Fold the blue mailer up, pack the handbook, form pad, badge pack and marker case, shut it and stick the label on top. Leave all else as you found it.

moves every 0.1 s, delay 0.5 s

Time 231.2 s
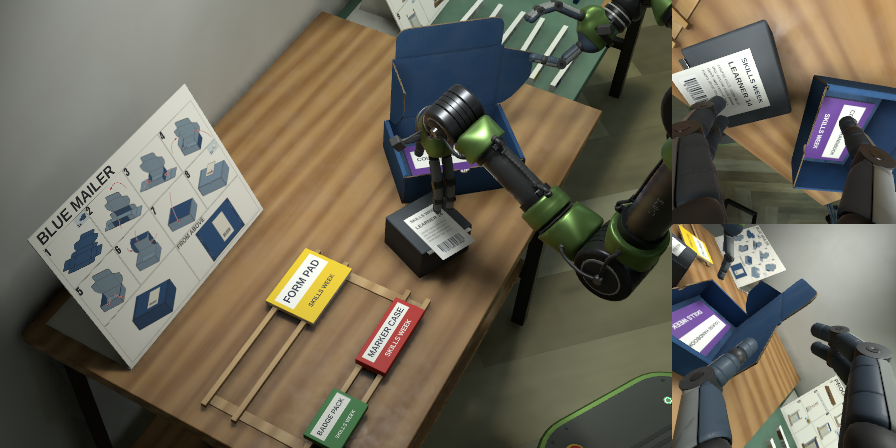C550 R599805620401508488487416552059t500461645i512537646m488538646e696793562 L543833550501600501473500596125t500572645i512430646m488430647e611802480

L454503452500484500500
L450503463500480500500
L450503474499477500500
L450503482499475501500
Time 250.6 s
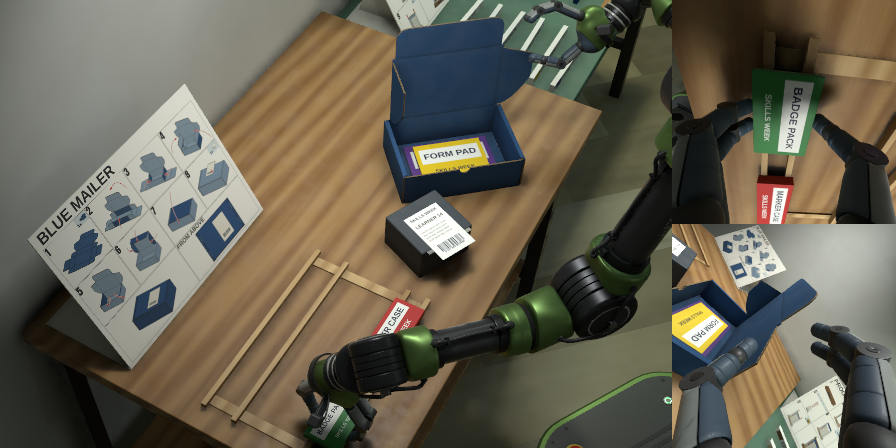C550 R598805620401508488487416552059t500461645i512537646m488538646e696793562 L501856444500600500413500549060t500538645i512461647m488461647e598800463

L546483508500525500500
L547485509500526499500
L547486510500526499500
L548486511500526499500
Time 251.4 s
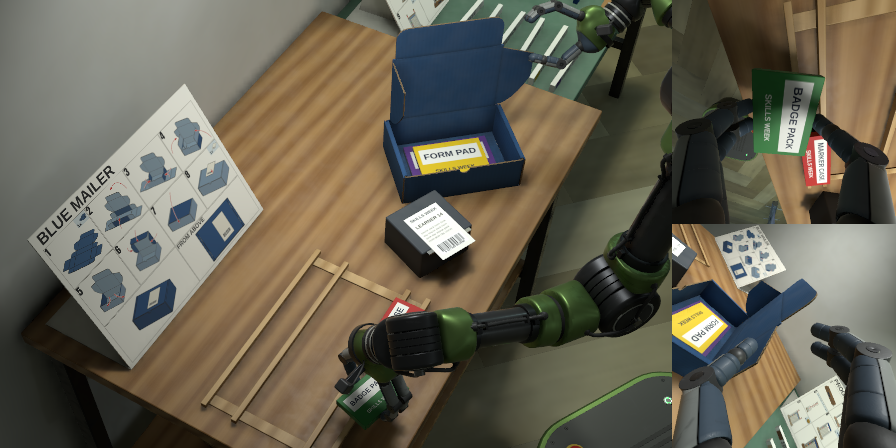C550 R598805620401508488487416552059t500461645i512537646m488538646e696793562 L517842447499600499432500574060t500538645i512461647m488461647e608802465

L525496564501509499500
L520497569500506500500
L518498571500504500500
L517498571501503500500
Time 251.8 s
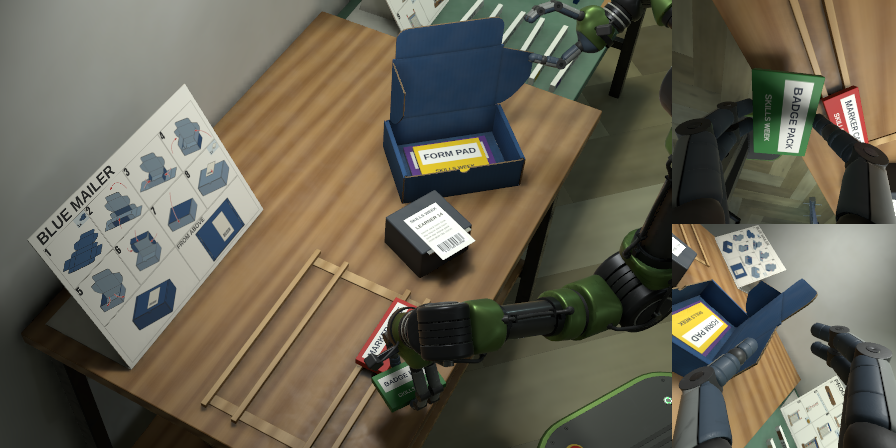C550 R598805620401508488487416552059t500461645i512537646m488538646e696793562 L533837453499600499458501591060t500538645i512461647m488461647e619803470

L516499572501503500500
L516499571
L516499572501503500500
L516499572
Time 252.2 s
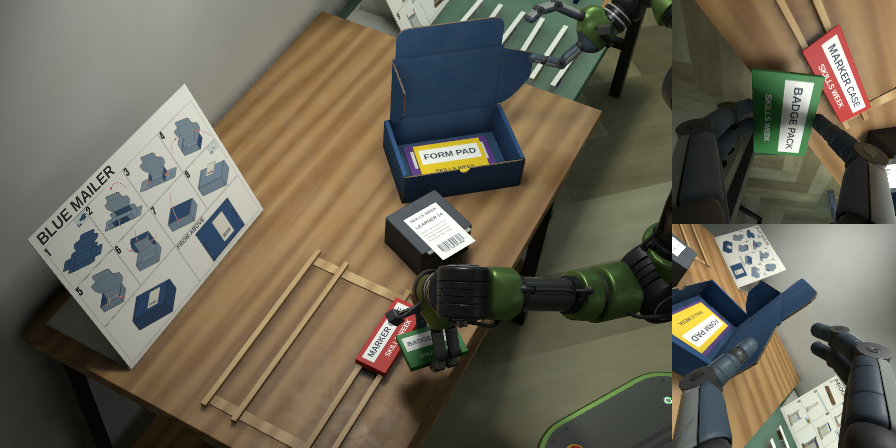C550 R598805620401508489487416552059t500461645i512537646m488538646e696793562 L541836472500600499468501595060t500538645i512461647m488461647e629803472

L516498572502503500500
L515498572
L515498572502503500500
L515499573501503500500
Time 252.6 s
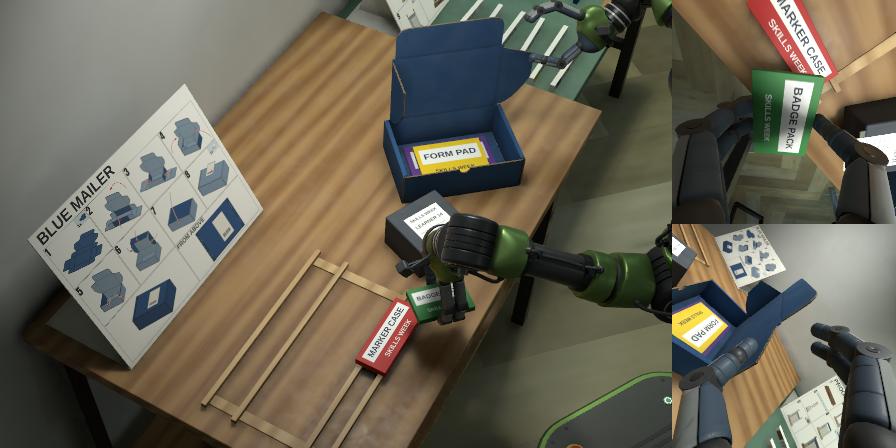C550 R598805620401508489487416552059t500461645i512537646m488538646e696793562 L546836494500600498471502596060t500538645i512461647m488461647e634803469

L515499573501503500500
L516499573501503500500
L516498573
L516498573501503500500
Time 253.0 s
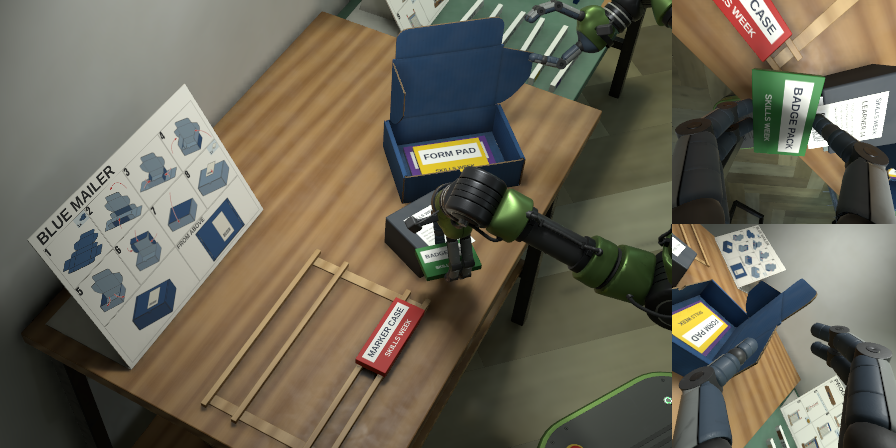C550 R598805620401508489487416552059t500461645i512537646m488538646e696793562 L550835513500600499473501596060t500538645i512461647m488461647e633803467

L515498572
L515498572501503500500
L514498572
L511498573501502501500
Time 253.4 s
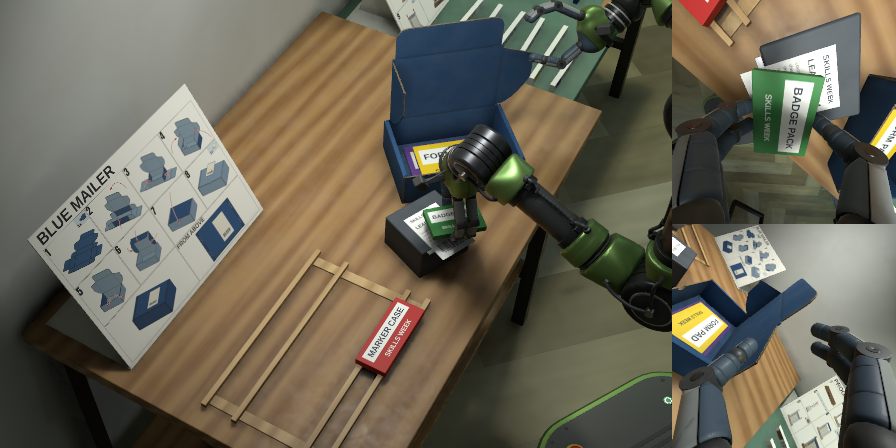C550 R598805620401508489487416552059t500461645i512537646m488538646e696793562 L556835538500600498477502597060t500538645i512461647m488461647e623803470

L505499571501502500500
L499502567
L496511556501501500500
L495521543
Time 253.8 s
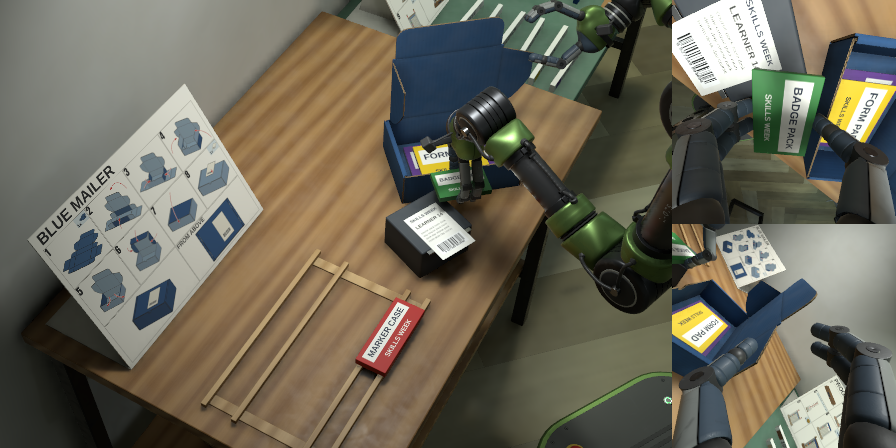C550 R598805620401508489487416552059t500461645i512537646m488538646e696793562 L560835558500600498479502598060t500538645i512461647m488461647e617803478

L496530526
L498536513
L499534504
L500530500
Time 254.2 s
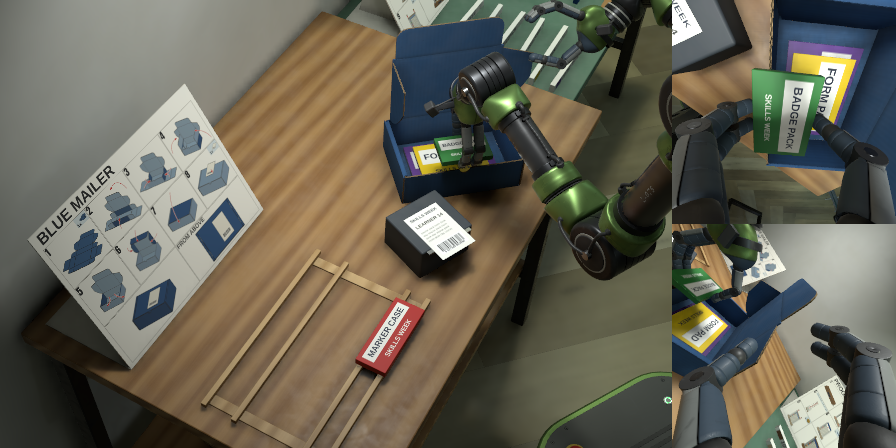C550 R599805620401508489487416552059t500461645i512537646m488538646e696793562 L562835580500600498481502598060t500538645i512461647m488461647e610800492

L500525499
L500521499
L501517499
L501513499
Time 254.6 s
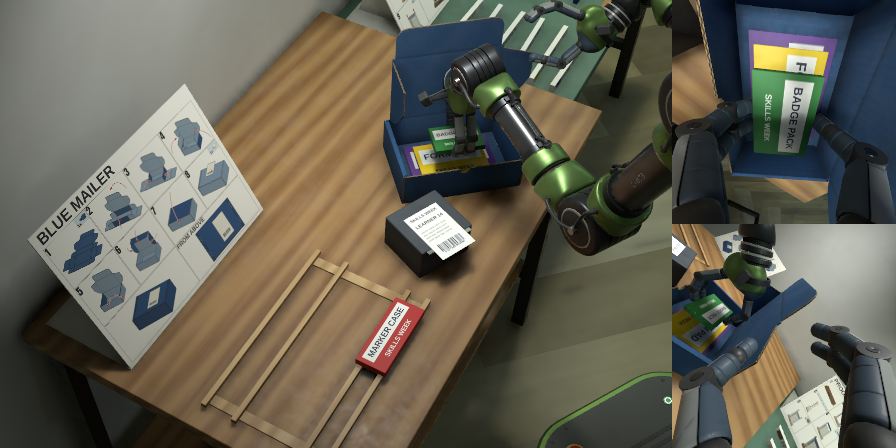C550 R599805620401508489487416552059t500461645i512537646m488538646e696793562 L561845592500600499482501598060t500538645i512461647m488461647e607798499

L501508499
hold
hold
hold
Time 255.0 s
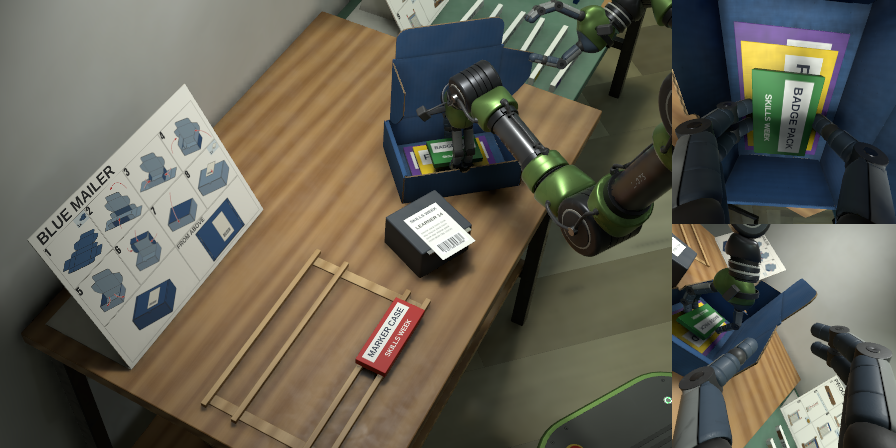C550 R599805620401508488487416552059t500461645i512537646m488538646e696793562 L561852592500600499482501598060t500538645i512461647m488461647e607798499

L502503499t500490499i500509499m500509499
L503501498t500497500i500503500m500503500
L503494498t500501500i500499500m500499500
L503483498500500500500t500502500i500498500m500498500
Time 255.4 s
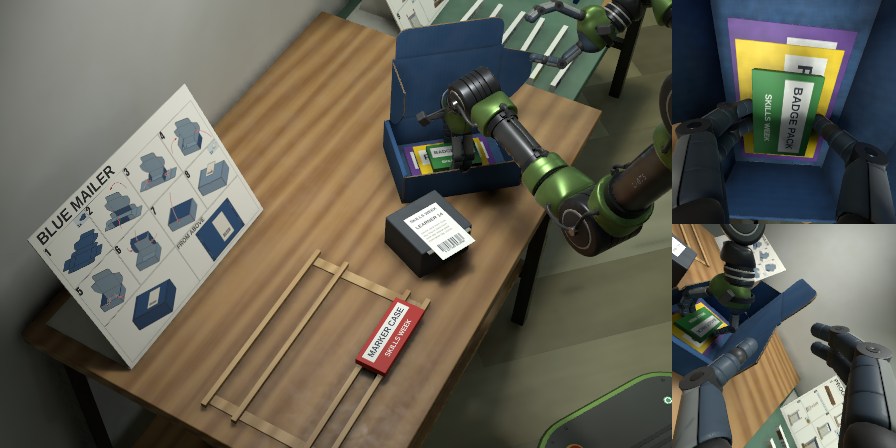C550 R599804620401508488487415552059t500461645i512537646m488538646e696793562 L561855592500600499482501598060t500538645i512461647m488461647e607798499

L501467499t500503500i500497500m500496500
L499453498t500504500i500496500m500496500
L495446489t500507500i500494500m500494500
L491446477t500505500i500496500m500497500
L486459460
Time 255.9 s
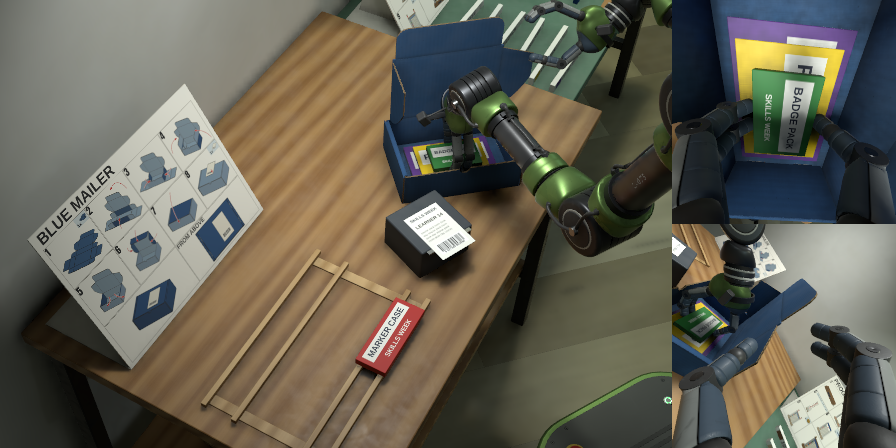C550 R599805620401508488487416552059t500461645i512537646m488538646e696793562 L561855592500600499482501598062t500540645i512460647m488460647e607798499

L483475445
L483490433499498500500
L484497428499497500500
L487500426499496500500
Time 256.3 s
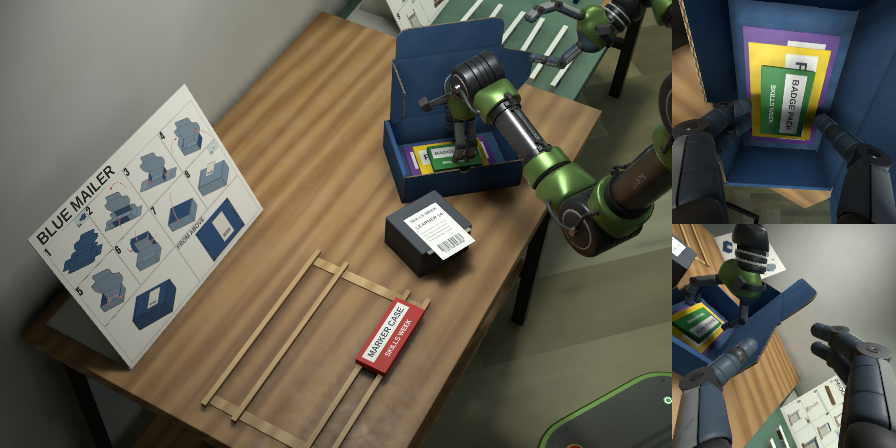C550 R599805620401508488487416552059t500461645i512537646m488538646e696793562 L561843591500600499482500598071t500544645i512456647m488456647e607798499

L489501426499496500500
L490502425499495500500
L490502425499495500500
L490502425500495500500
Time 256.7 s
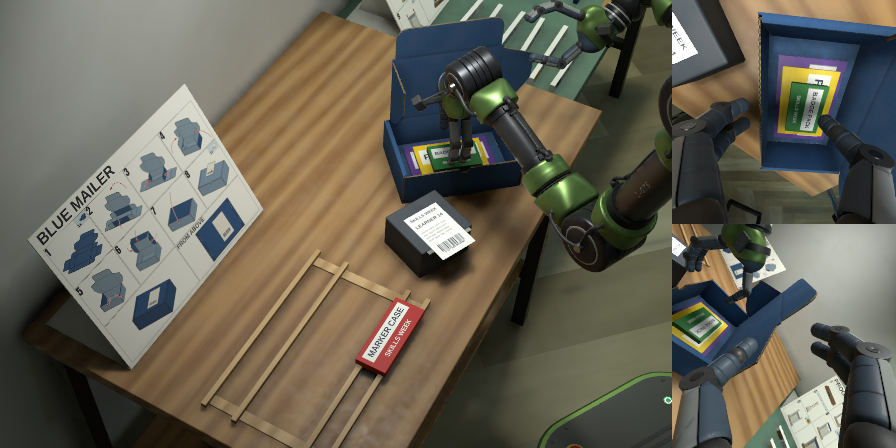C550 R599805620401508488487416552059t500461645i512537646m488538646e696793562 L555833574500600500481500598076t500547645i512454647m488454647e609801488

L490502425500495500500
L491502425499495500500
L491502426499495500500
L491502426499495500500
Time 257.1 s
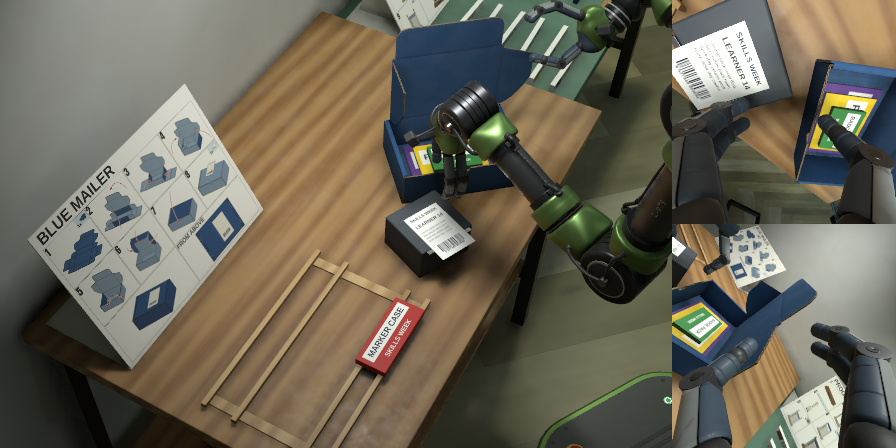C550 R599805620401508488487416552059t500461645i512537646m488538646e696793562 L552833554500600499477501597076t500547645i512454647m488454647e614803479

L490503426499495500500
L490502425499494501500
L489502426499493501500
L486502432499489501500
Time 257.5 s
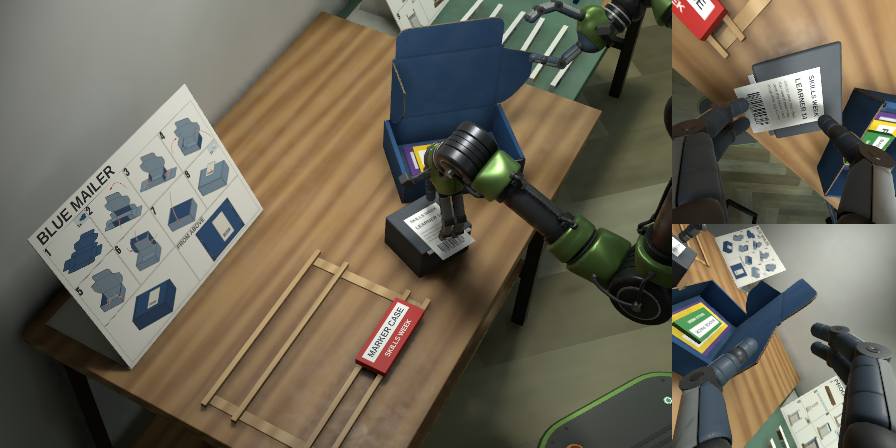C550 R599805620401508488487416552059t500461645i512537646m488538646e696793562 L548834531500600500472500596076t500547645i512454647m488454647e623803471

L482503441499484500500
L479504457499480500500
L477504472499476500500
L477503484500475500500
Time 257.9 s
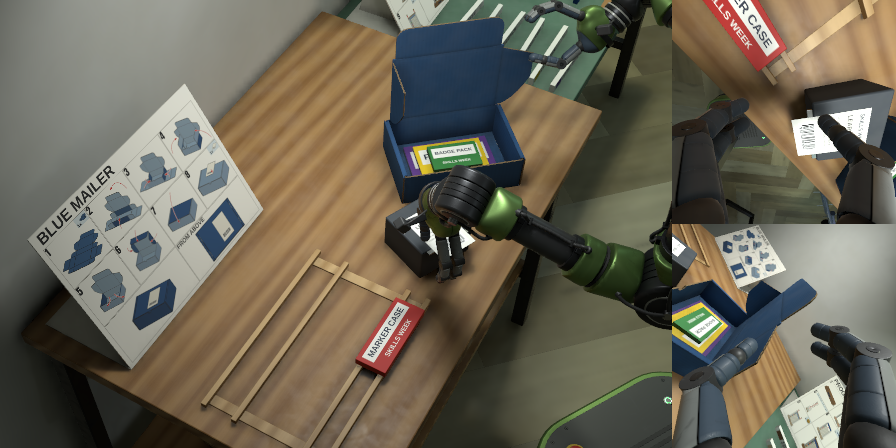C550 R599805620401508488487416552059t500461645i512537646m488538646e696793562 L544835509500600500466500594076t500547645i512454647m488454647e630803469

L477503491500474500500
L477502494500474501500
L477502495500474501500
L479502495500475501500
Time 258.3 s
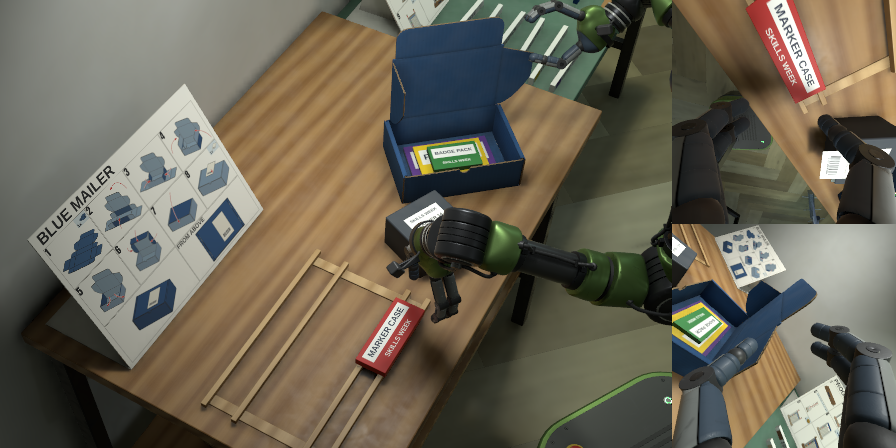C550 R599805620401508488487416552059t500461645i512537646m488538646e696793562 L539836490500600500453500588076t500547645i512454647m488454647e630803471

L481502496500478501500
L487501497500484501500
hold
hold
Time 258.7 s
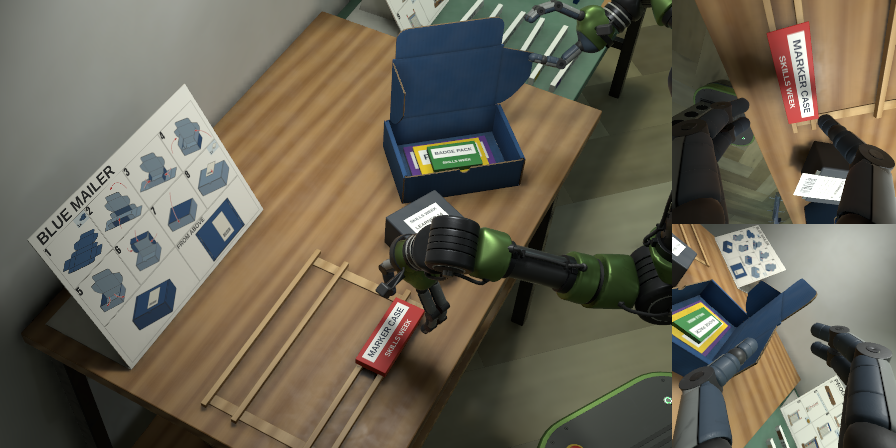C550 R598805620401508488487416552059t500461645i512537646m488538646e696793562 L532837486500600500431500573076t500547645i512454647m488454647e627803471

hold
hold
hold
L501511500t500503500i500497500m500497500
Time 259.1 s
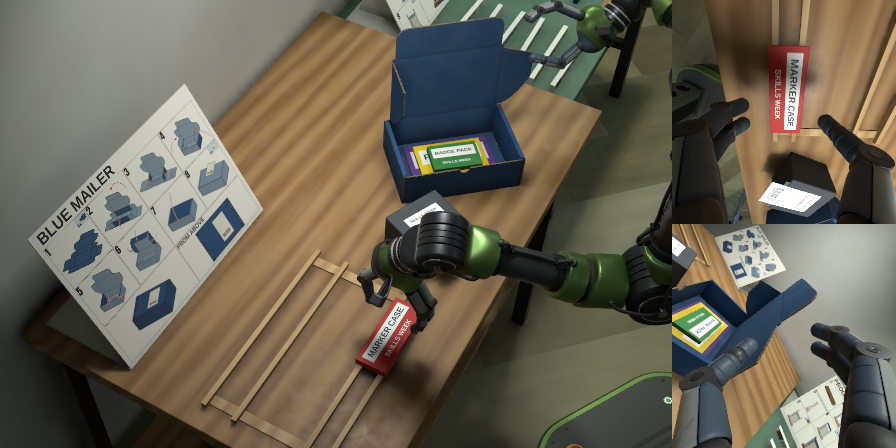C550 R598805620401508488487416552059t500461645i512537646m488538646e696793562 L525838484500600500415500552076t500547645i512454647m488454647e624803471

L502522500
L502532501500500499500
L502535501
L502535500
L501534500
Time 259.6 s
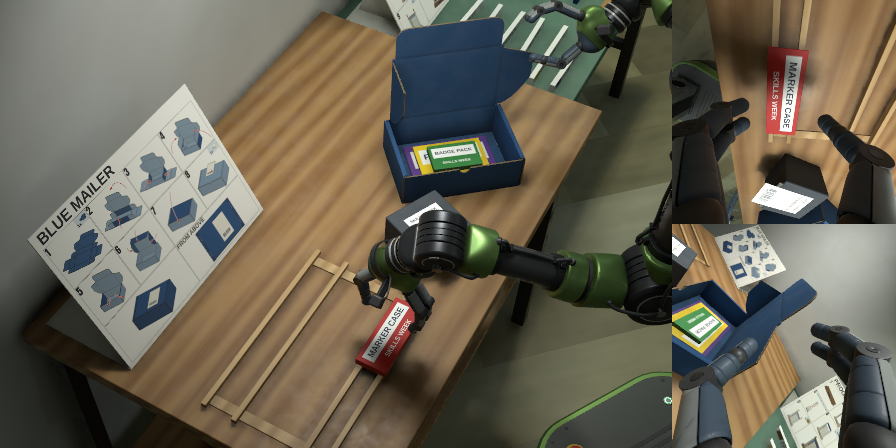C550 R598805620401508488487416552059t500461645i512537646m488538646e696793562 L524838484499600500414500551076t500547645i512454647m488454647e624803471

L501529499
L501522499
L501513499
hold
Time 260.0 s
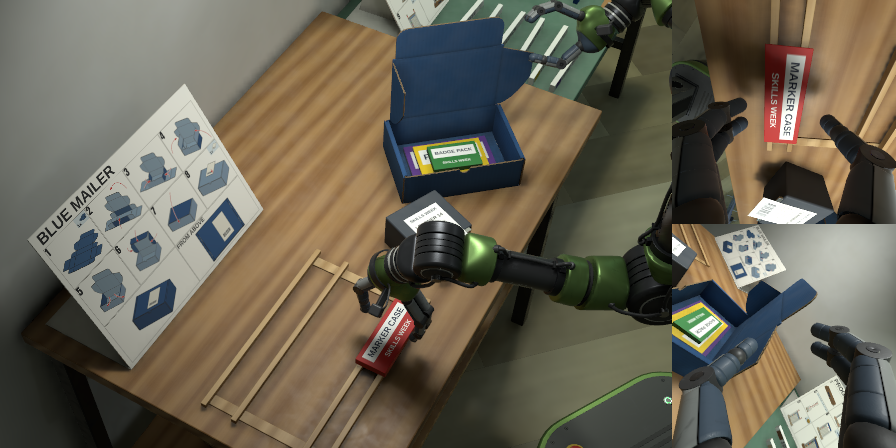C550 R598805620401508488487416552059t500461645i512537646m488538646e696793562 L525846485500600500414500551081t500550645i512452647m488452647e625803471

L501502500
hold
hold
hold
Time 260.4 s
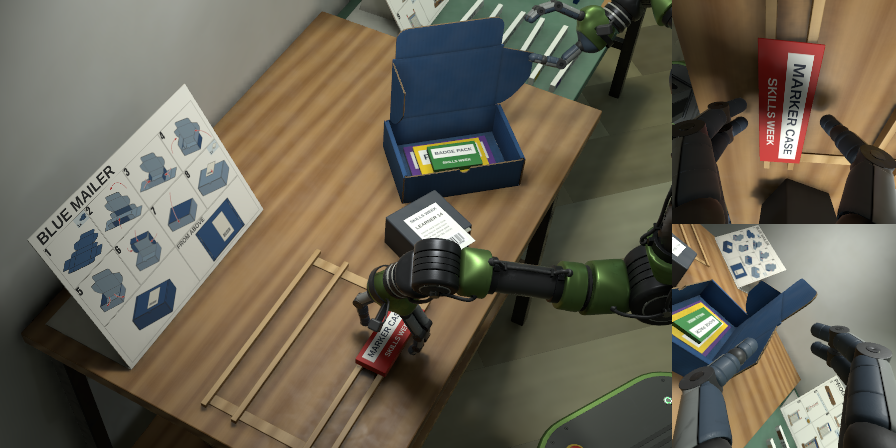C550 R598805620401508488487416552059t500461645i512537646m488538646e696793562 L525856485501600500414501551081t500550645i512452647m488452647e626803471

Lt500495500i500504500m500504500
Li500505500m500505500
Lt500495500
Lt500495500i500505500m500505500
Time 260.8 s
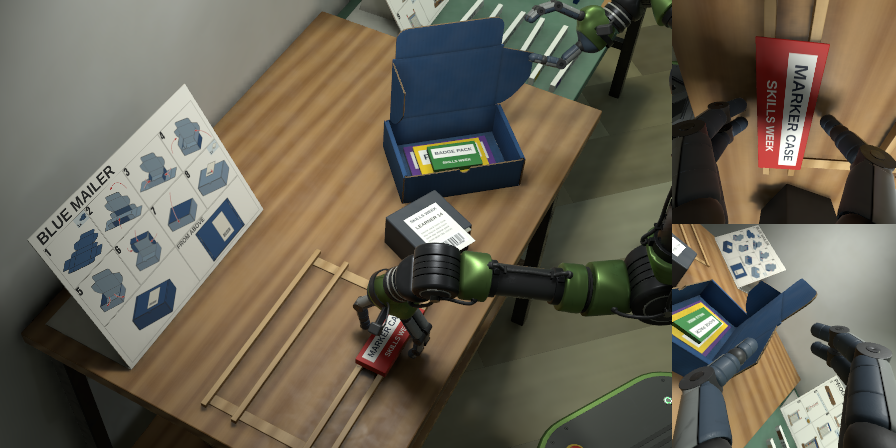C550 R598805620401508488487416552059t500461645i512537646m488538646e696793562 L525857485500600500414501551081t500550645i512452647m488452647e626803471

Lt500495500i500505500m500505500
Lt500495500i500505500m500505500
Lt500495500i500505500m500505500
Lt500495500i500505500m500505500
Lt500495500i500505500m500505500
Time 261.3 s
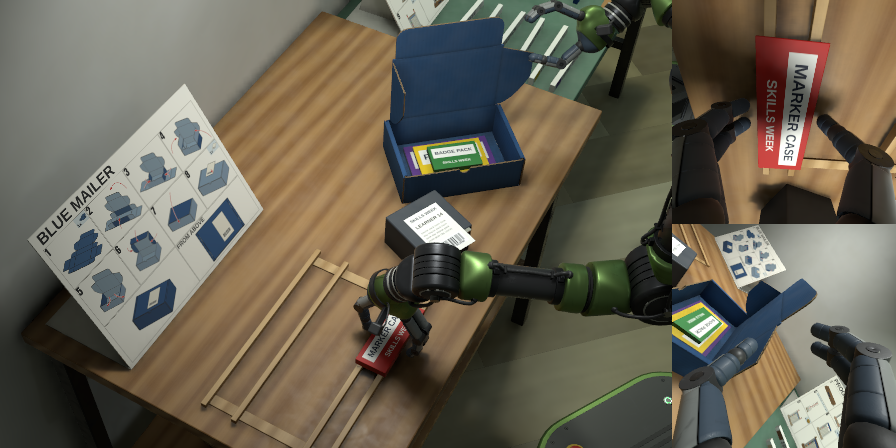C550 R598805620401508488487416552059t500461645i512537646m488538646e696793562 L525857485500600500414501551073t500545645i512455647m488455647e626803471

Lt500495500i500505500m500505500
Lt500499500i500501500m500505500
Lt500497500i500502500m500502500
Lt500492499i500506499m500506499
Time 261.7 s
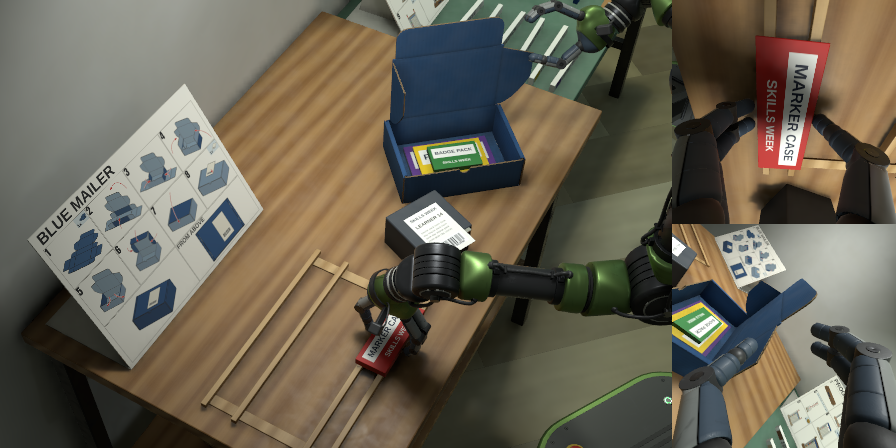C550 R598805620401508488487416552059t500461645i512537646m488538646e696793562 L525857485500600500414501551062t500540645i512461647m488461647e626803471

Lt500486497i500510498m500509498
Lt500486497i500510498m500510498
Lt500486497i500511498m500511498
Li500512498
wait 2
L501493499
L501487499
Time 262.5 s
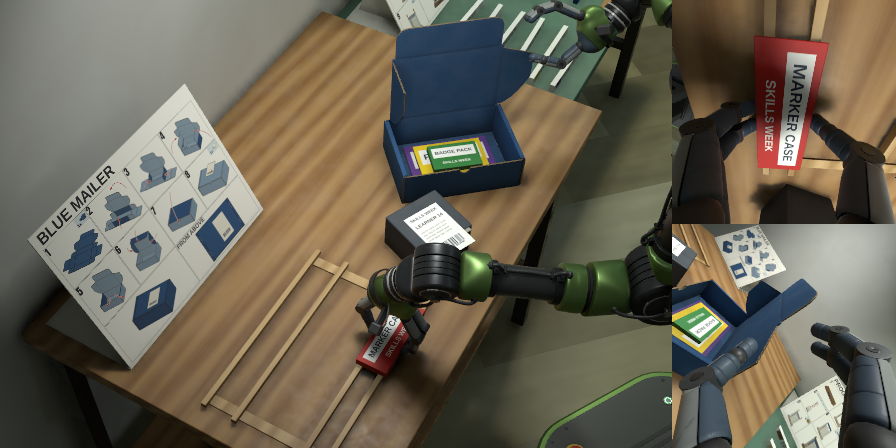C550 R598805620401508488487416552059t500461645i512537646m488538646e696793562 L525857485500600500414501551053t500535645i512465647m488465647e626803471

L501477499
L502470500500502500500
L507467501500508500500
L513468502500515500500
L519473503500521500500
L522478504500525500500
L522482504501526500500
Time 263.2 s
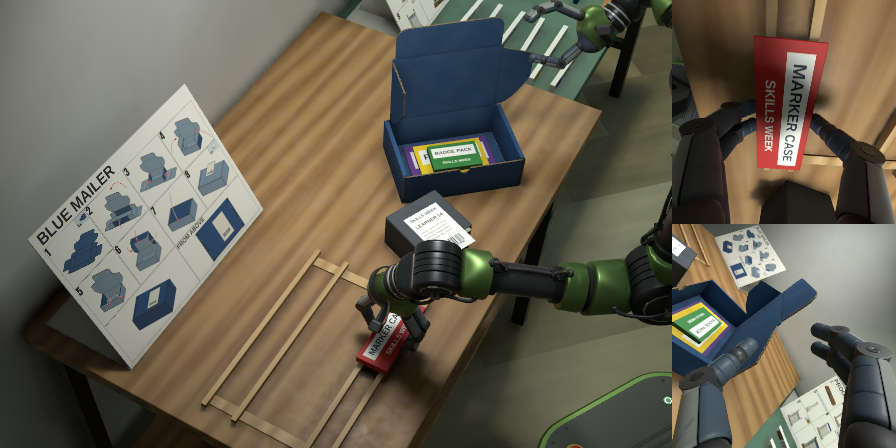C550 R598805620401508488487416552059t500461645i512537646m488538646e696793562 L525855485500600500414500551053t500535645i512465647m488465647e626803471

L523484504501526500500
L522485505501526500500
L523486509500526500500
L524486519500525500500
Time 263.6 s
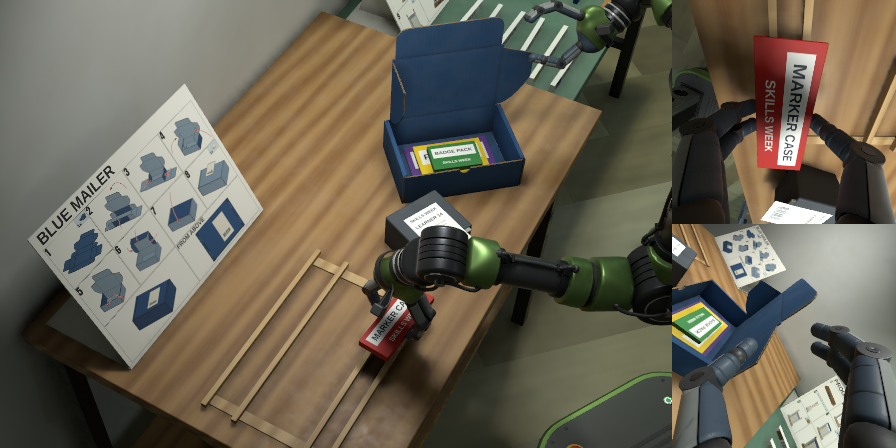C550 R598805620401508488487416552059t500461645i512537646m488538646e696793562 L528845485500600499421500561053t500535645i512465647m488465647e627803471

L526487532500524500500
L524490547500518499500
L522493559501513499500
L519495567501508500500
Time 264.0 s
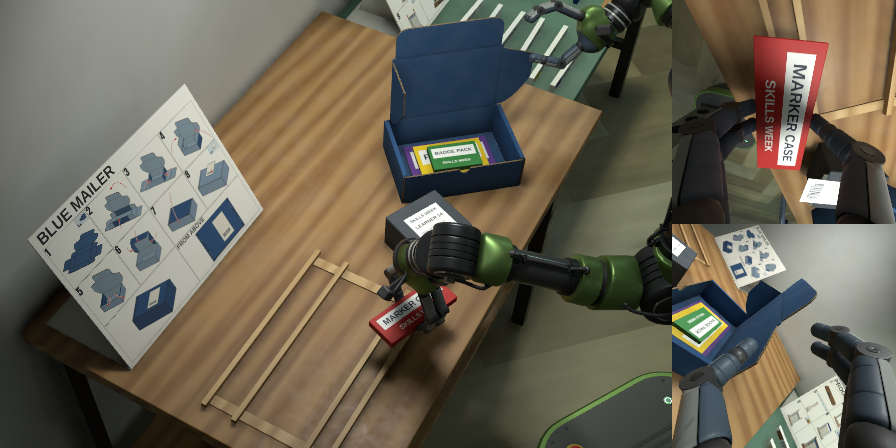C550 R598805620401508488487416552059t500461645i512537646m488538646e696793562 L535839487500600500443500582053t500535645i512465647m488465647e630803471

L519497570501505500500
L518497572501504500500
L518498572501503500500
L518498572501504500500
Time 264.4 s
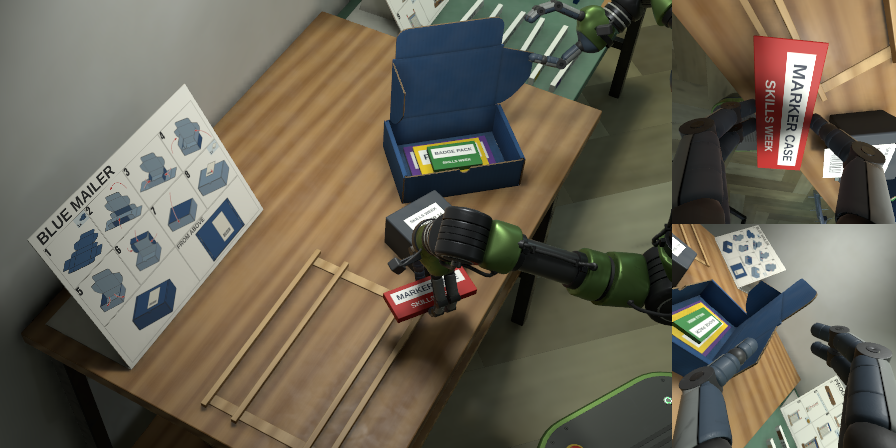C550 R598805620401508488487416552059t500461645i512537646m488538646e696793562 L543836497500600499464500593053t500535645i512465647m488465647e632803469

R501499499 L518498572501504500500
L517497573501504500500
L517497573501503500500
L518497573501503500500
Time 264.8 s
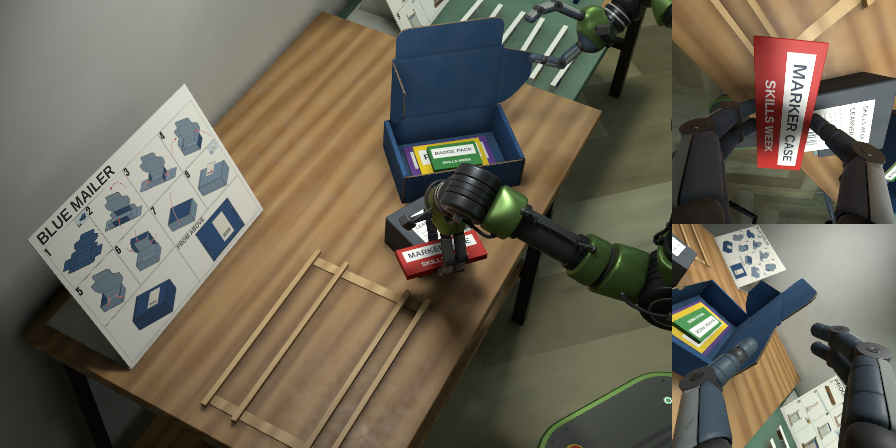C550 R598805620401508489487416552059t500461645i512537646m488538646e696793562 L548835516500600499470501595053t500535645i512465647m488465647e630803468

L518497573501503500500
L517497573501504500500
L516497573501504500500
L511497572
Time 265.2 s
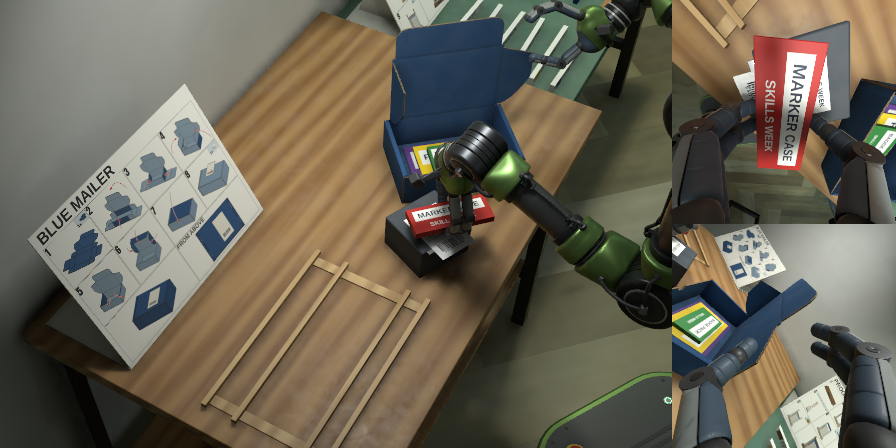C550 R598805620401508489487416552059t500461645i512537646m488538646e696793562 L553835538500600499474501597053t500535645i512465647m488465647e624803470

L505498570501502500500
L499504563
L496512553
L496522536
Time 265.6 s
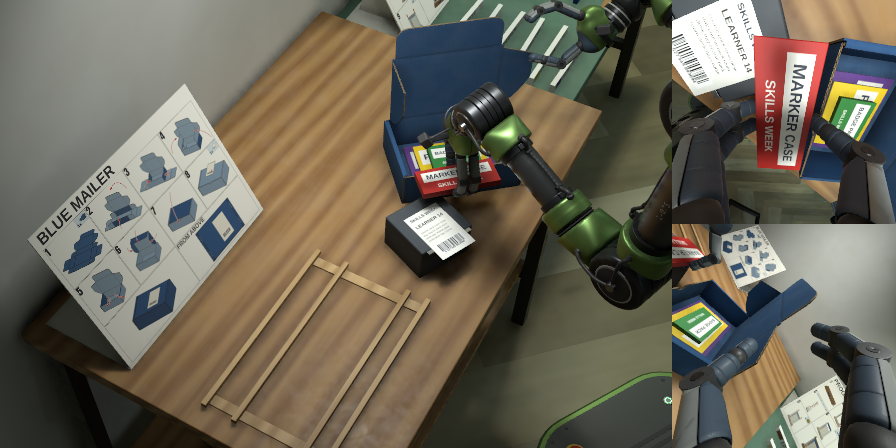C550 R598805620401508489487416552059t500461645i512537646m488538646e696793562 L559834560500600499478501597053t500535645i512465647m488465647e616803479

L497529521
L498530508
L499528502
L500523500
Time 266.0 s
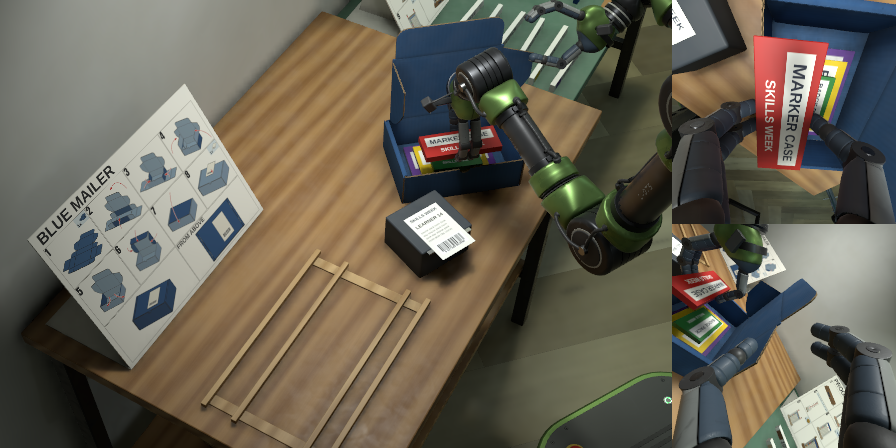C550 R599805620401508489487416552059t500461645i512537646m488538646e696793562 L561834582500600499480501598053t500535645i512465647m488465647e609800494

L500520499
L501517499
L501514499
hold
